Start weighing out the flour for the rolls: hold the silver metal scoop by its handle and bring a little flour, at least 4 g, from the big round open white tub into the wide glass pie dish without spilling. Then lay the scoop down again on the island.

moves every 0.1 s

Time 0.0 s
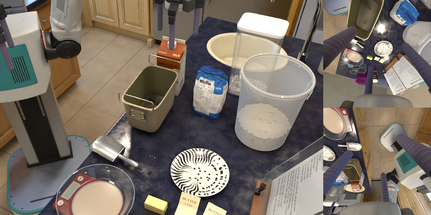C543 R381638441500600500405500469116e291614447 L506642477500600500595500531116e422599524

R498499501 L498499501
L496502498500503500500e499501494
L492506493500508500494e494501489
L488510488500512501500e490501483
L486514484499516501497e487502478
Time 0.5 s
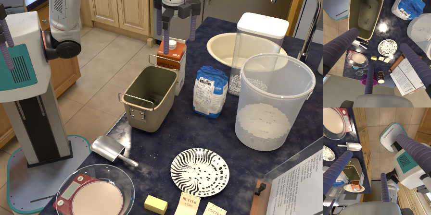C543 R381638441500600500405500469116e291614447 L504645474499600500598501520110e419599520

L485516482499518501500e485503476
L484516483500518501496e485505475
L484516484500518501500e488504480
L484517483499518501496e493503489
L485517483499518501500e496502494
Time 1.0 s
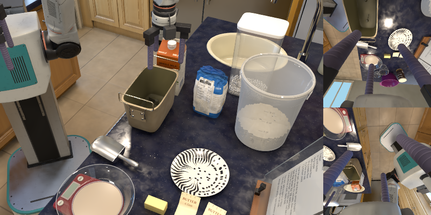C543 R381638441500600500405500469116e291614447 L495656462497600500598503482099e411600510

L485516483499518501497e498502495
L484516482499518501500e498501495
L484516482499518501496e499501495
L484516483499519501500e500502494
L484516483499519501497
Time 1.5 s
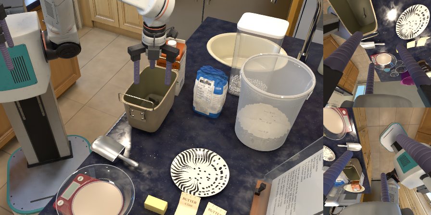C543 R381638441500600500405500469116e291614447 L487666452495600500585505448089e409601508

L485516483500518501500
L485516484500518501496
L486518485499518502500
L487518486499518502497
L488518488500518501500
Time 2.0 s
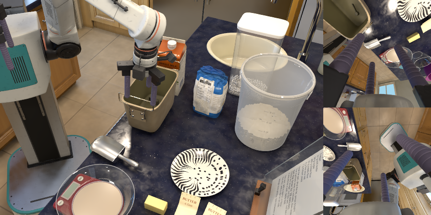C543 R381638441500600500405500469116e291614447 L480676444492600503562507422082e410602506

L488518488500518501496e502504490
L489518489500518501500
L489518489501518500497
L490519490501518500500
L490519491500518501497
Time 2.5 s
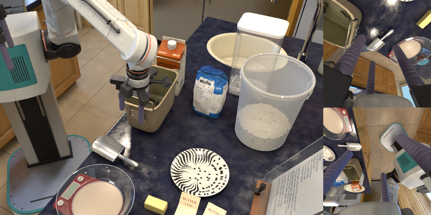C543 R381638441500600500405500469116e291614447 L475687437492599507531509405072e411604502

L490519491500518501500
L490519490500518501496
L491519490501518501500e504508488
L491519490501518501497e503508487
L491520490500518501500
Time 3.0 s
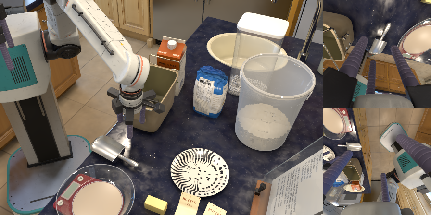C543 R381638441500600500405500469116e291614447 L470699431493599511496511401065e414606498

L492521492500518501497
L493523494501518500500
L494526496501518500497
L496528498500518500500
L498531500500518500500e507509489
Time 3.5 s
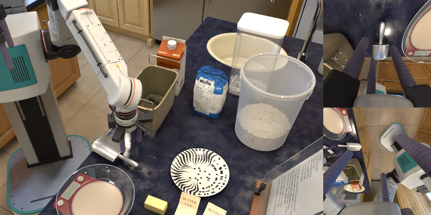C543 R381638441500600500405500469116e291614447 L468714428497599515462512408059e418610494

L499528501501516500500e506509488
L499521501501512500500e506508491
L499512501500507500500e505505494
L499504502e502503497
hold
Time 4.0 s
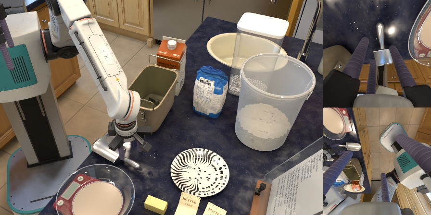C543 R381638441500600500405500469116e291614447 L468722428498599516448513416059e420612490

L499498501
hold
hold
L508500492500501500497
L517502484500501500494
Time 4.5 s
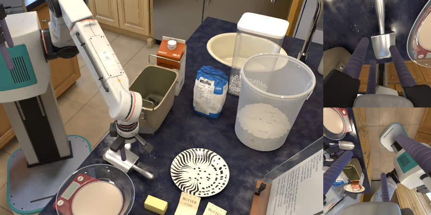C543 R381638441500600500405500469116e291614447 L471722426499599516447513416059e421613489

L522506479
L523507477499500499497
L518507482
L511505488
L504502495
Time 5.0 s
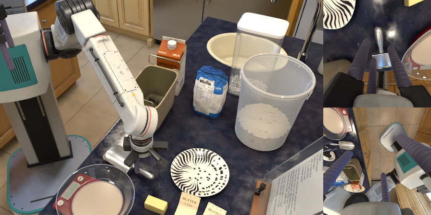C543 R382638441500600500405500469116e291614447 L481726416499599516447513416050e430623482

hold
hold
hold
hold
hold
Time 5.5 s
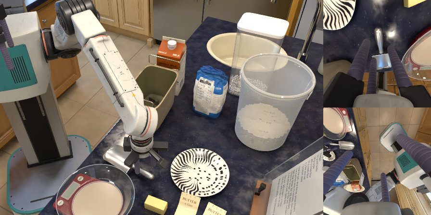C543 R381638441500600500405500469116e291614447 L481726416499599515447513416050e430623482

L498498501
L497497501
hold
hold
hold
L504508498501501501500
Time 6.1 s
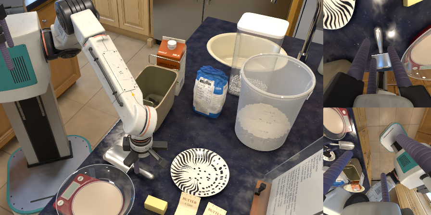C543 R381638441500600500405500469116e291614447 L480726416499599515447513416050e430623482

L508517496e508518486
L506522498
L501520501
L499515504
L498510503499500499460
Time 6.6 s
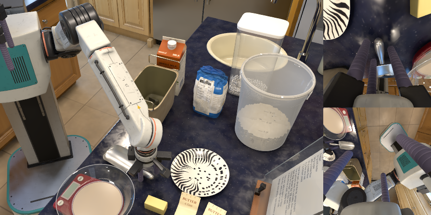C543 R382639441500600500405500469116e291614447 L483736415498599517446513417050e433629477

L498505501500500499460
L498501500500500500460
R499500500 L498499500500500500460
hold
hold
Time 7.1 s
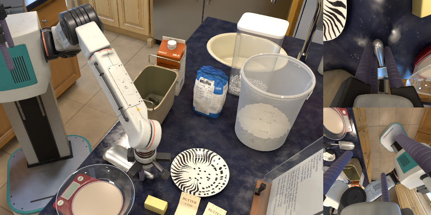C543 R381638441500600500405500469116e291614447 L483738416499599517446513417031e432629477

hold
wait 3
R498498501 L499497500
R498493501e501496499 L499493500e501498498
R498487501e502489499 L499486501e501491498
R498482501e502483499 L499480501e501485498
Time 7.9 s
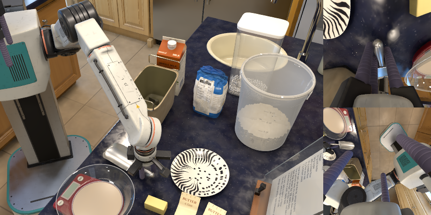C543 R381635441500600500405500469116e291611447 L483734415499599516446513417031e432627477

R498477502e502480501 L498475501e501482498
R499473501e503478502 L498472501e501481499
R499475501e503478502 L499474501e502482499
R498478501e501480500 L499477501e502483498
R498480501e501481498 L499479501e502484497
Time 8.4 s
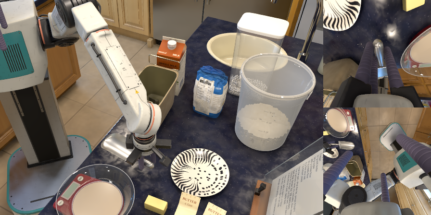C543 R382622441500600500405500469116e292599448 L483721416499599516446513417031e432615478

R498479501e501481498 L498478501e501483497
R498479501e501481499 L498478501e502483498
R498479501e501481499 L498478501e502484498
R498479501e501481499 L499479501e502484497
R498479501e501481498 L499478501e501483497
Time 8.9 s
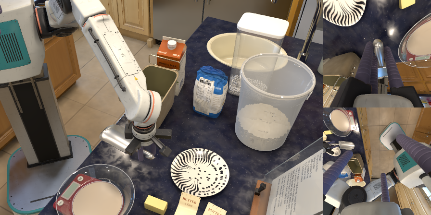C543 R382611441500600500405500469116e292588448 L483711416499599516446513417031e432603478

R498479501e501481498 L498478501e502483497
R498479501e502480499 L498477501e502483498
R498478501e502480499 L499477501e502483497
R498481501e501481497 L499480501e502484496
R498487501e500486494 L498486501e502488495
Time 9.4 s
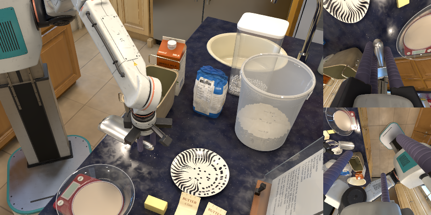C543 R381600441500600500405500469116e291576448 L483700415499599516446513417031e432592477

R498494501e501494496 L498493501e502496496
Le502502497
hold
hold
hold
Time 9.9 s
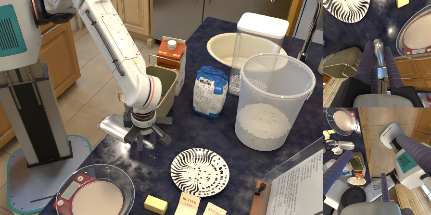C543 R382599441500600500405500469116e291574447 L483699415499599516446513417031e432590477

L506489504499499500500
L514480508499498500500
L524471512498497499500
L531464515498496498500
L533460516498496498500e511494514
